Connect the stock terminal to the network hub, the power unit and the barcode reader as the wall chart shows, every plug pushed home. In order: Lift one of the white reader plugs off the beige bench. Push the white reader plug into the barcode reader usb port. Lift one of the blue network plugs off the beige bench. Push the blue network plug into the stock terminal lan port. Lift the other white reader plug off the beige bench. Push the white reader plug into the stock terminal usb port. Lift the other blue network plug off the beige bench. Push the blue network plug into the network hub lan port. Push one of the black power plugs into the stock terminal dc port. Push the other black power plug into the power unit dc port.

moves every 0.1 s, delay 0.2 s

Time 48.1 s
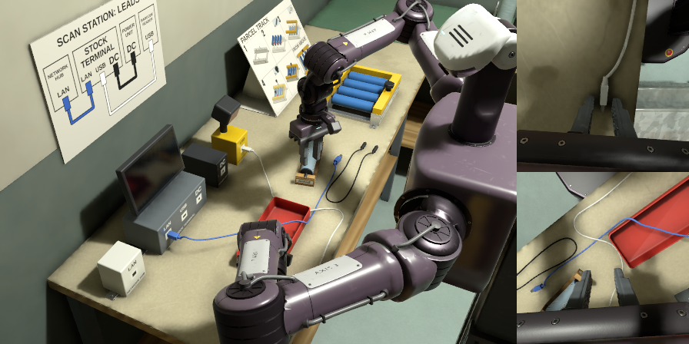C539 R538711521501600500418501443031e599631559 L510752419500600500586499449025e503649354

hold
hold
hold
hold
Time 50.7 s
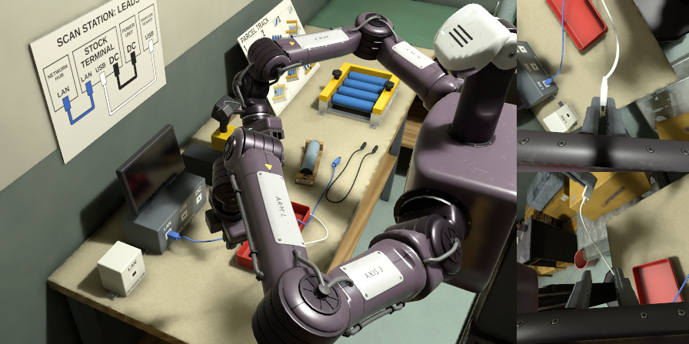C539 R507687470513566426433561543031e573638548 L488690431493595529536529411008e518629341

R474481467486528486500 L488487508505512504500
R476485469488526487500 L495493505503507502500
R480491470489524489500 L500497502
R486498474491519492500
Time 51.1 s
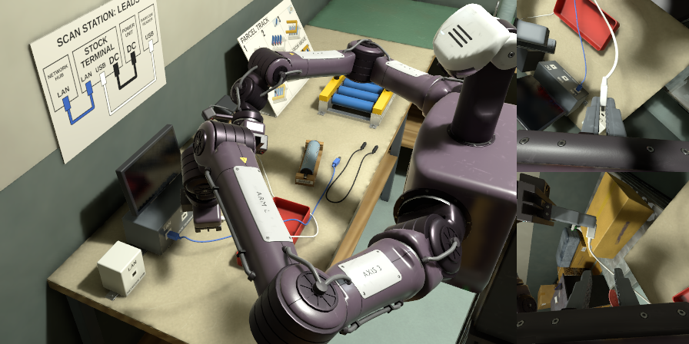C539 R494678455492549413470582549031e570655548 L479682436496591541508541409008e517628342

R491503481494513494500
R497503490497507497500
R500501498
hold
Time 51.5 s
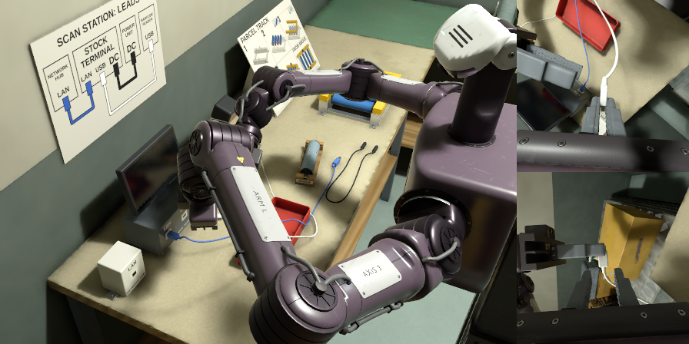C539 R487677443473540412497591542031e568667545 L479682436497591542506542409008e517628342

hold
hold
hold
hold
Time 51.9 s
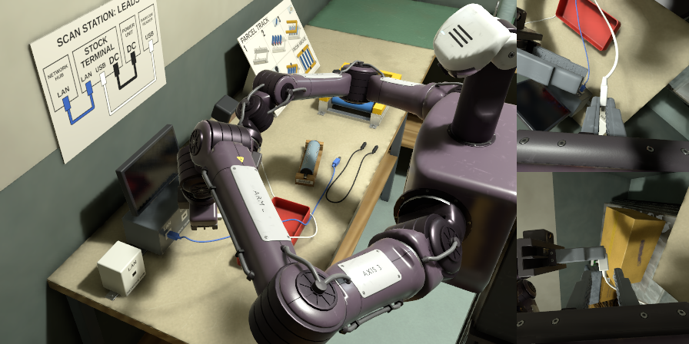C539 R487678443472540413497591542031e568667545 L479682437497591542506542409008e517628342

hold
R503500502
hold
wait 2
R498503491500500501500
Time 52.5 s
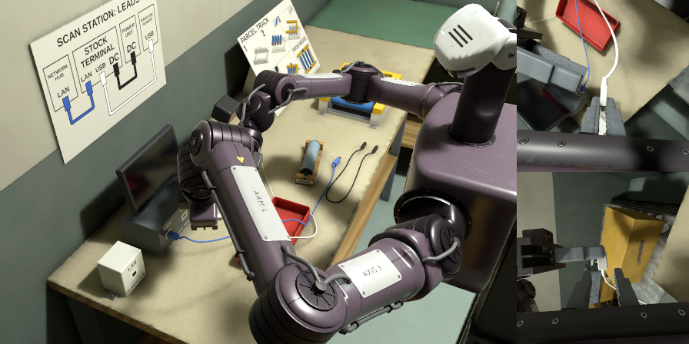C539 R487678443472540413497591542031e569667545 L479682437497591542506542409008e517628342

R495507483500500502500
R495508481 L502499500
R496506484
R499503491
